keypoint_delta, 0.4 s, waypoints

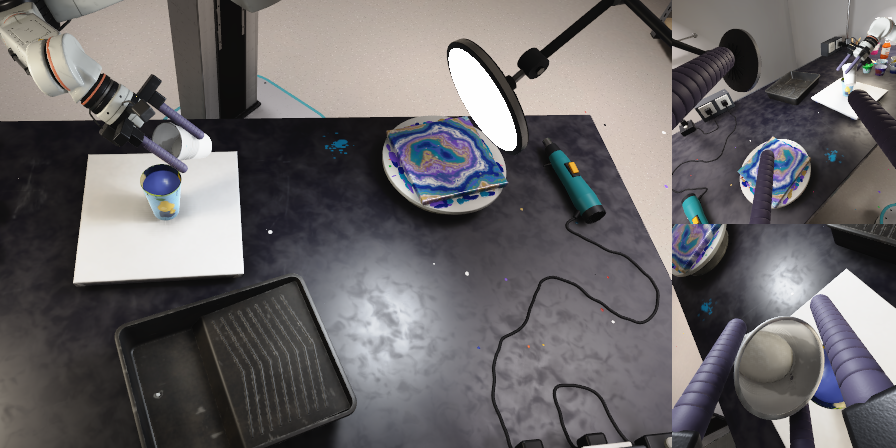R -173 866 741, 76 63 -13, 5 -26 -96, 69. L 353 592 1124, -49 7 -87, -87 -3 49, 116. Camera 1819, 10 81 57, 99 -12 0

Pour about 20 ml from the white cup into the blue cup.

R499502502502498500502502508 L500500500
